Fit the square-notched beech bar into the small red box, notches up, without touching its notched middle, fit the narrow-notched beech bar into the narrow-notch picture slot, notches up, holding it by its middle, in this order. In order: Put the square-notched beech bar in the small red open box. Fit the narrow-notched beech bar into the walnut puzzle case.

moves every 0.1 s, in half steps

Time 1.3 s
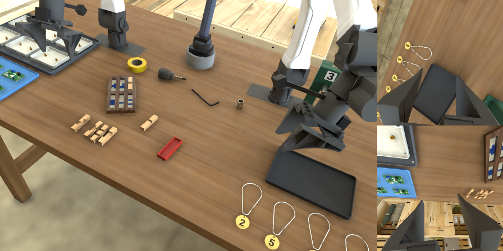C546 R420618427484589458597508478075 L563621361460590480514528595075

hold
L485502510491516494500
L462504526477544484500
L432506546465570478500
L406506564456592472500
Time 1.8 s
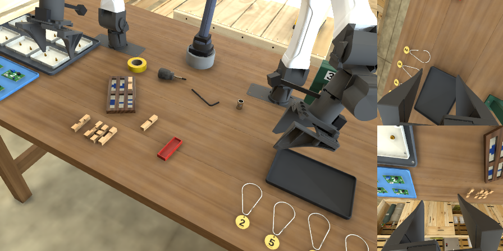C546 R420618427484589458597508478075 L559621363461590481526531592075

L393508573452604472500
L388512577452606472500
L384516572452606472500
L376516567453606474500
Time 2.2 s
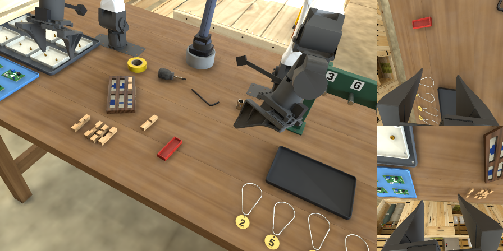C546 R420618427484589458597508478075 L542622375461590483568541560075

L374512564453606474500
L371510563453606477500
L366508560452608479500
L363506562452610482500
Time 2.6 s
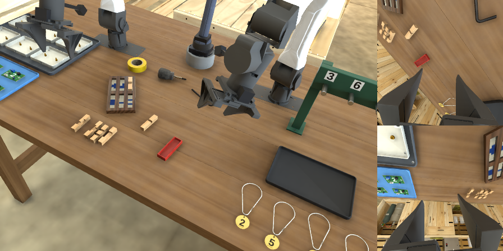C546 R420618427484589458597508478075 L523624389463592488592539511075

L365506568451610485500
L369508570453610484500
L378510576454612483500
L387514582458616478500
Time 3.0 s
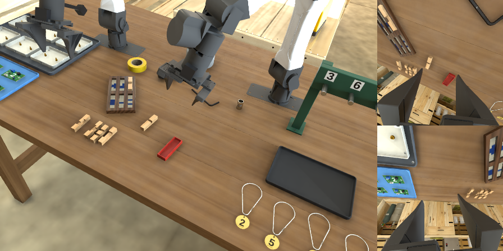C546 R420618427484589458597508478075 L504625402463592490585530456075

L393516585460616477500
L396518585460616474500
L399520586461614475500
L401522582464608479500
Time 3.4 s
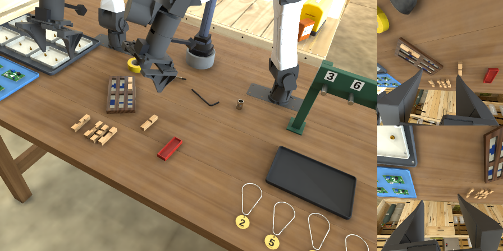C546 R420618427484589458597508478075 L487626414464593493557516420075

L405518574468592485500
L414510561474572494500
L442522547
L478548532489524491500
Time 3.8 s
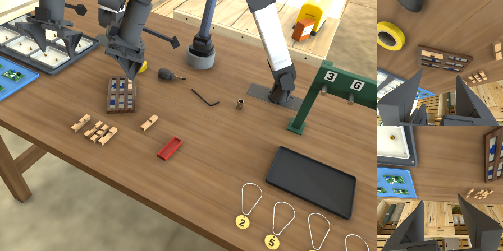C546 R420618427484589458597508478075 L470627427463593496517503401075

L504562519494510487500
L514564510495502486500
L513558505
hold
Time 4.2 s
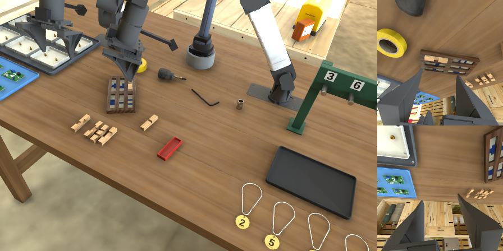C546 R420618427484589458597508478075 L470632430466594496513501401075

hold
hold
L497526507
L494538516505498497500
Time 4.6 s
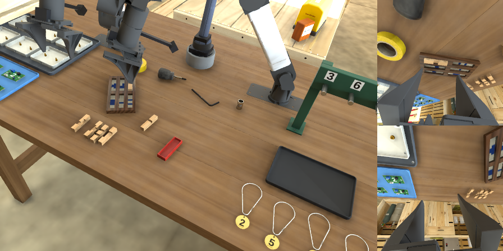C546 R420618427484589458597508478075 L470633430467594496513500401075

L489552530513496498500
L488564532517494496500
L493572532
L496570527
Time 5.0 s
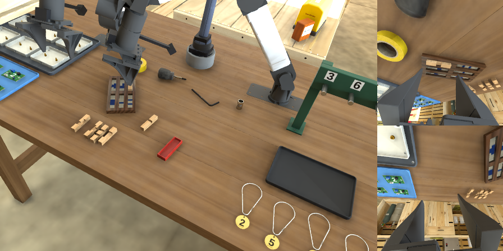C546 R420618427484589458597508478075 L469637432467594499515504401075

L499560520508498494500
L498548516
L497540514
L499538513
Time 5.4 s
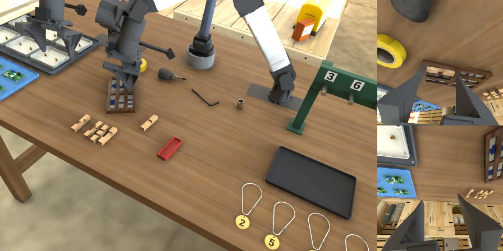C546 R420618427484589458597508478075 L469641433468595501515506401075

L503536512
L505534511503500493500
L505532511
hold
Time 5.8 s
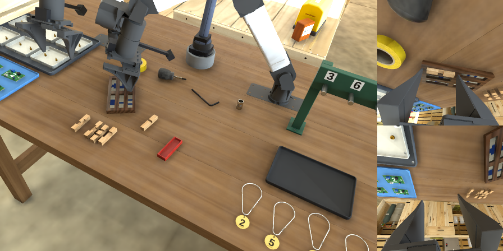C546 R420618427484589458597508478075 L469642433467595501515506401075

hold
L503528512504500495480
hold
hold
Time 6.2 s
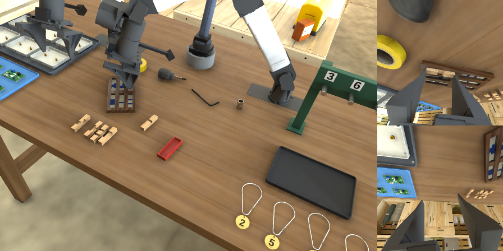C546 R420618427484589458597508478075 L469642433467595501515506401059

hold
L505518511503500493500
L505500511502500492495
L505482507502504492500
L499468496502508492500
L503450479502518499500
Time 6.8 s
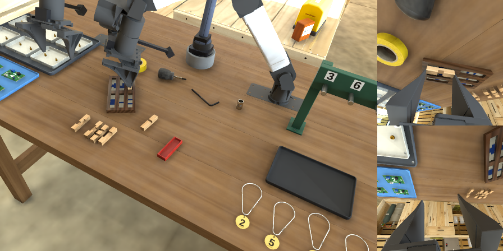C546 R420618427484589458597508478075 L468640433468595501515506401059

L515438458501530509500
L540442434501544512500
L561444401499554513500
L571442377498560518500
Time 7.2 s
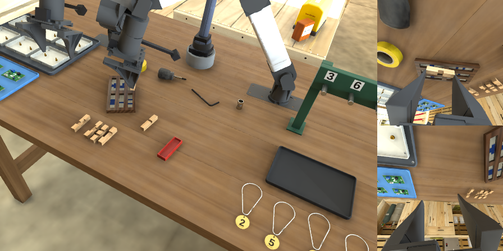C546 R420618427484589458597508478075 L474635424468595507500507400059

L569450366497564521500
L575468369498566516500
L586484378501568509500
L592490386501568504500
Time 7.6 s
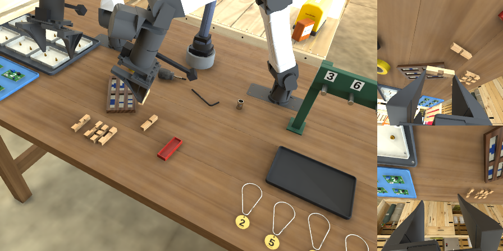C546 R420618427484589458597508478075 L482630406465593512481505402059

L597492390502568503500
L590494390502562503500
L573502387503556505500
L556510397503546505500
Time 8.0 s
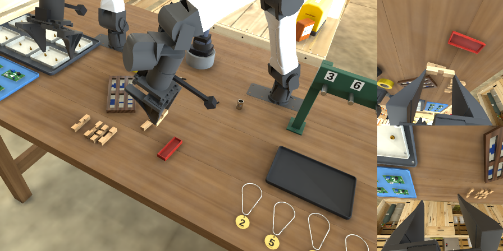C546 R420618427484589458597508478075 L495632387469593519460506409059

L537518412502534506500
L518532434503524505500
L516550460506516501500
L514552481
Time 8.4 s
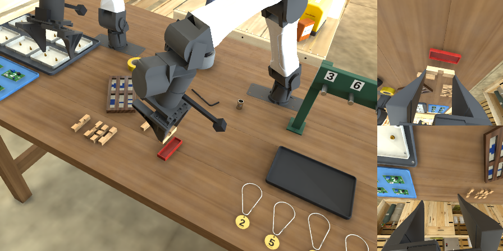C546 R420618427484589458597508478075 L500635374470593522450504413059

L509544492504506499500
L505536497504504499500
hold
L502524496
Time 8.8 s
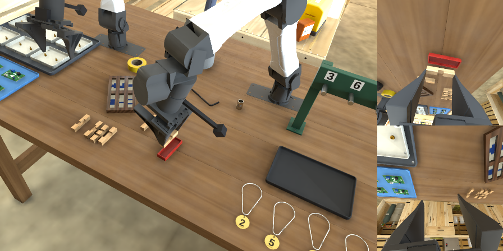C546 R420618427484589458597508478075 L501637374470593523449505414059

hold
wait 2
L504534492504502502500
L507546486502502503500
L509556484
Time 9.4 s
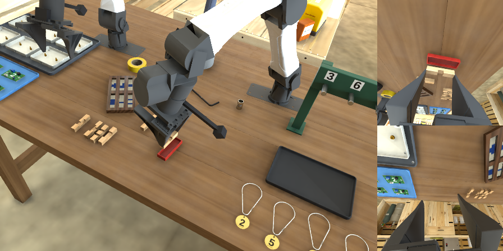C546 R420618427484589458597508478075 L501638373470592523448504414059

L508560487
L504552492504502499500
L501544497
hold
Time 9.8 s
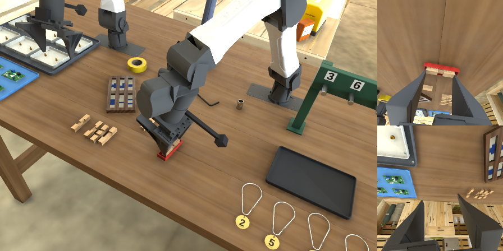C546 R420618427484589458597508478075 L503643372470592523449505414059

hold
L501520502
L502512503503500501510
L502510503502500499503
hold
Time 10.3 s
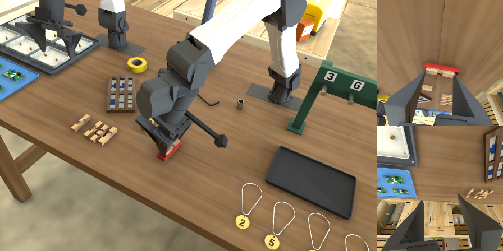C546 R420618427484589458597508478075 L502643372470592523449505414062

hold
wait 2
R526500470497516499460 L509486503507500495500
R554500444496530498460 L519458504510498493500
R588506420495538496460 L546422503508490494500
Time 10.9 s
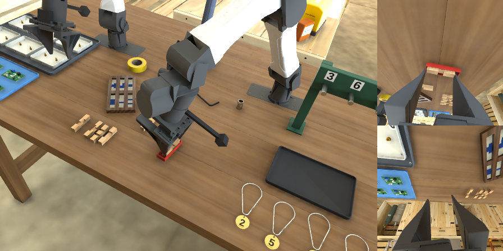C546 R424619425483590459597507475038 L503641372471593524449507414062

R614508405495540493479 L570390500504482499500
R623512411498542494500 L603386495502472503500
R628514422504542495500 L627386491499466506513
R632516424505542494500 L644406494501464504500
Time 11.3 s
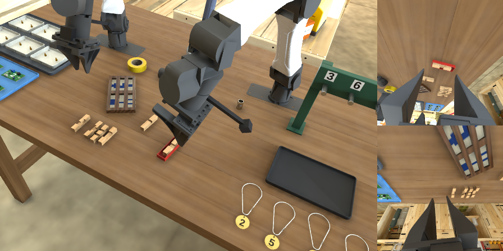C546 R443621413482591462594504465028 L515627369466592519459504409075

R636520429508540494500 L651438498503466501500
R639522430508540494500 L652462503508466497500
R640524431507540495500 L647472506508468497500
R637528431507536495500 L628470503504472499500
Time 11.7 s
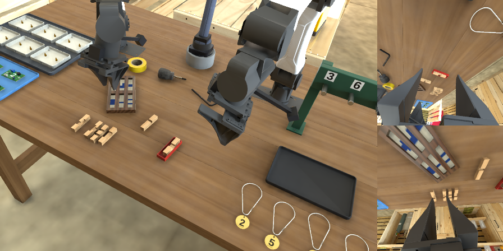C546 R464624401481593467589502454028 L536621366464593513477505403075

R631528433505534497500 L600470502502476503500
R616524433499528496500 L567476505
R599522435495522496500 L537486511502494503500
R567540467500514500500
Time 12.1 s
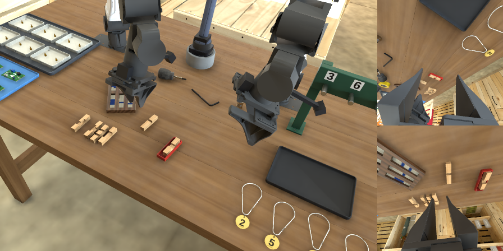C546 R481627392482593468585499447028 L546618365463592509486504401075

R537560494505510504500
R515564511509506506500
R506558515
R502548513
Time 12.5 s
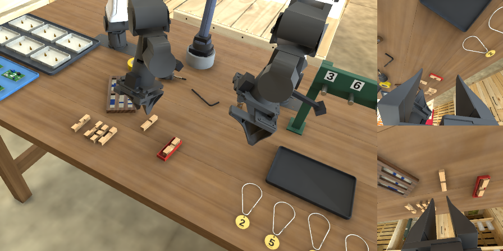C546 R485632391481594470583499445028 L547618365463592509486504401075

hold
hold
hold
R513534494496506501500
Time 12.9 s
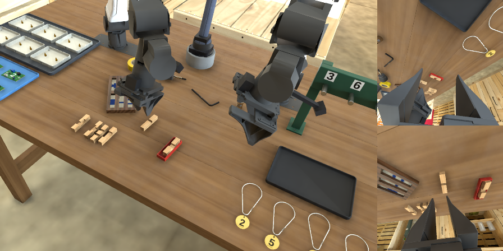C546 R485634391481594471583500444028 L547618365463592509486504401075

R524540489491508497500
R530530487483510492500
R528518488479508490500
R521530495484506494500
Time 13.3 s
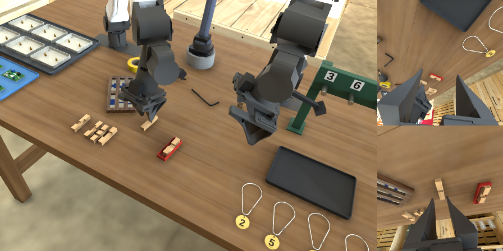C546 R488639391482593468581496442028 L547618365463592509486504401075

R510542500492504498500
R506534498496502501500
R505524497
R504518495
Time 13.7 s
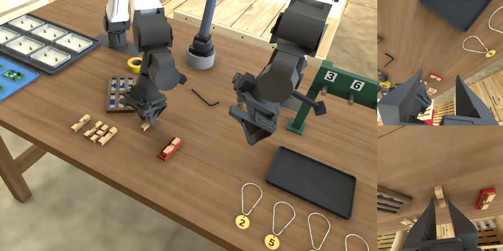C546 R489643391482593467581494442028 L547618365463592509486504401075

R502520499499502503500
R499520503
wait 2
R499518506502502503480
hold
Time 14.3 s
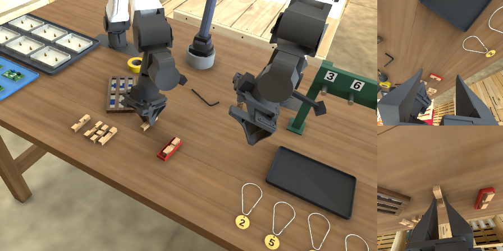C546 R489643391482593466581494441020 L547618365463592509486504401075

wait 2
R499494506501494504500
R501448504499482506497
R491420516499460503497
R473408535503432498504
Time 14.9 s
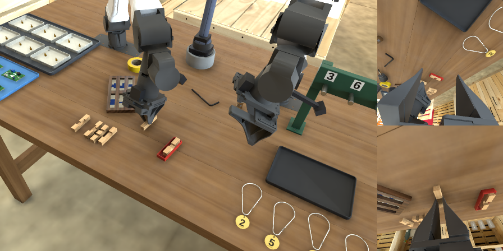C546 R488642392482593467583496444011 L547618365463592509486504401075

R455406555502412492500
R435420578503400491500
R417458598508402497500
R417492602509408503500
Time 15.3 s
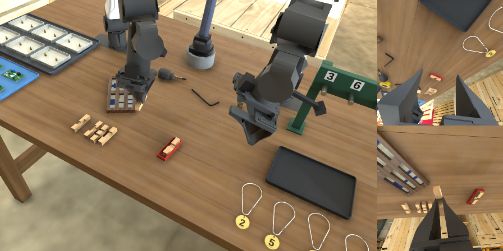C546 R480630400496593464597494475011 L547618365463592509486504401075

R433508587506420505500
R446502563499438503500
R459508535497456499500
R470530513502474499500
